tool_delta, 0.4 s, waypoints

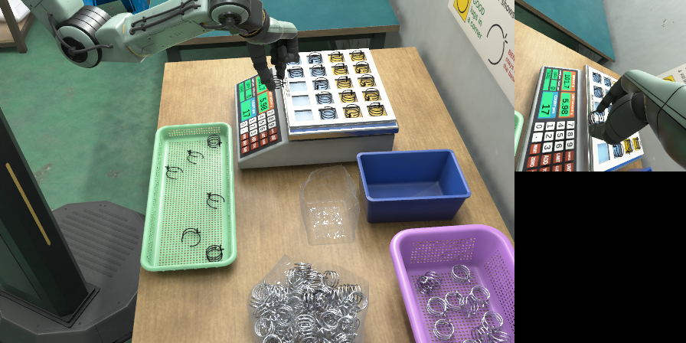R 16 648 923, 16 98 -9, 46 1 89, 13, tips 20 34 148, 21 79 150, 8 53 78, -13 50 69. Base. Camera 822, -3 71 70, 100 4 0

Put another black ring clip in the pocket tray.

R476557518499499498487t501507498i501494499m500500500r500500500 B500500500
